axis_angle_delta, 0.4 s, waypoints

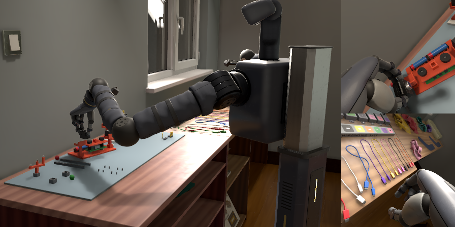R 572 -498 211, -4 -8 -100, 81 -59 1, 13, tips 15 27 124, 15 66 126, 7 44 74, -10 40 66, -22 39 60. L 621 414 125, 0 1 -100, -99 -17 -1, 28, tips 15 -25 124, 24 -67 125, 7 -67 125, -10 -42 56, -22 -41 51. Base. Camera -817 1217 551, 73 -65 -21, -66 -75 2

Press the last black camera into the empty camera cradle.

right position: 0.0 0.0 0.0; gripper: 1.1; thumb: 0.0 0.0 0.0; index: 0.0 0.0 0.0; middle: 0.0 0.0 0.0; ring: 0.0 0.0 0.0; little: 0.0 0.0 0.0
left position: 1.6 0.1 0.1; rotation: 0.02 0.00 1.00 34.1; gripper: 1.4; thumb: 0.3 -3.1 -1.1; index: -0.2 1.4 -0.5; middle: -0.1 1.7 -0.7; ring: 0.1 0.0 0.0; little: 0.0 0.0 0.0
base: 0.0 0.0 0.0
